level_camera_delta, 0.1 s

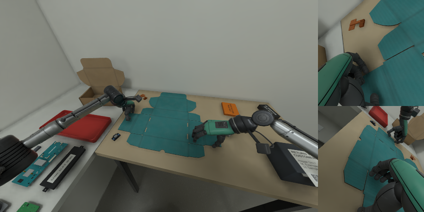R 194 428 262, -14 99 5, -94 -15 29, 69, tips 14 5 124, 21 89 125, 4 89 125, -12 90 122, -28 92 108. L -176 448 454, -1 99 -14, -9 -14 -99, 29, tips 16 -17 107, 16 -77 108, 6 -44 74, -10 -41 66, -22 -39 60. Base. Head 7 29. Camera 449, -1 63 77, 100 2 0

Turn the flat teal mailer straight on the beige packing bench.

R499494499500500500501t498499499i500500500m500500500r500500500l500500500 L501492501500500500501t500501500i500500500m500500501r500500500l500500500 B500500500
